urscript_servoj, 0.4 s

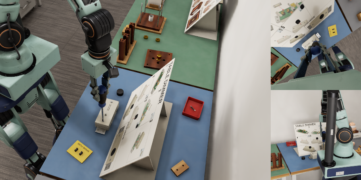R joints -69 18 -71 126 22 51 -3, 385 35 1067, 0 0 -100, -21 -98 0, 31. Torso joints 430. Base. Camera 710 -442 1750, -25 61 -76, 89 46 7
servoj([-1.1998, 0.3097, -1.2344, 2.1926, 0.3784, 0.8835, -0.0545])
rq_move(198)
set_torso([0.430])
set_base([0.000, 0.000, 0.0000])

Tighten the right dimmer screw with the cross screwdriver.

servoj([-1.2961, 0.4975, -1.4137, 2.1861, 0.6025, 0.9681, 0.6204])
rq_move(255)
